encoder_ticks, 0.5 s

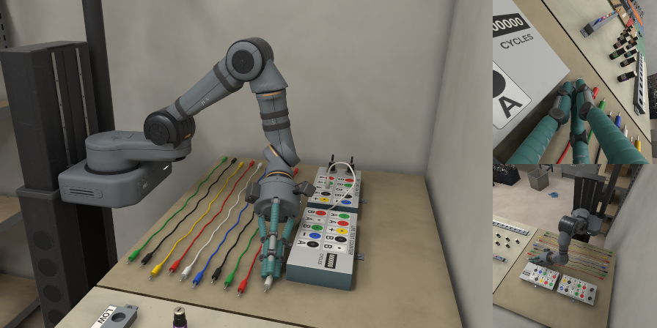R joints -11 19 43 125 -116 68 -122, 542 -264 838, 10 -86 -49, 5 -49 87, 9. Torso joints 640. Base. Camera 670 -971 1340, -23 90 -36, 97 25 1
1920,2260,2535,3475,733,2825,661,9,640,0,0,2048

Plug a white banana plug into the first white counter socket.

1884,2329,2462,3452,807,2770,614,0,640,0,0,2048
